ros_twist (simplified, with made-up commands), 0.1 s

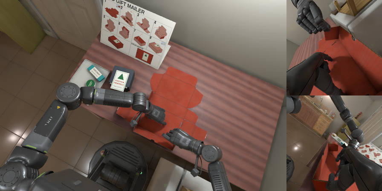R 370 -209 974, 1 32 -95, 4 95 32, 25, tips 19 19 106, 16 76 108, 6 43 74, -10 40 66, -22 39 60. L 443 -105 903, 5 -1 -100, 0 100 -1, 73, tips 14 14 122, 15 -105 123, 6 -43 74, -10 -40 66, -21 -39 60. Base. Camera 273 -99 1870, 26 12 -96, 44 -90 1

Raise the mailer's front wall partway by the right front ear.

right_twist: {linear: {x: 0.130, y: -0.008, z: -0.054}, angular: {x: 0.00, y: 0.00, z: 0.00}}
right_gripper: {position: 0.026}
right_thumb: {thumb_x: 0.000, thumb_y: 0.000, thumb_z: 0.000}
right_index: {index_x: 0.000, index_y: 0.000, index_z: 0.000}
right_middle: {middle_x: 0.000, middle_y: 0.000, middle_z: 0.000}
right_ring: {ring_x: 0.000, ring_y: 0.000, ring_z: 0.000}
right_little: {little_x: 0.000, little_y: 0.000, little_z: 0.000}
left_twist: {linear: {x: 0.008, y: 0.002, z: -0.003}, angular: {x: 0.00, y: 0.00, z: 0.00}}
left_gripper: {position: 0.058}
left_thumb: {thumb_x: 0.000, thumb_y: 0.000, thumb_z: 0.000}
left_index: {index_x: 0.001, index_y: 0.010, index_z: 0.001}
left_middle: {middle_x: 0.000, middle_y: 0.000, middle_z: 0.000}
left_ring: {ring_x: 0.000, ring_y: 0.000, ring_z: 0.000}
left_little: {little_x: 0.000, little_y: 0.000, little_z: 0.000}
cmd_vel: {linear: {x: 0.000, y: 0.000}, angular: {z: 0.00}}
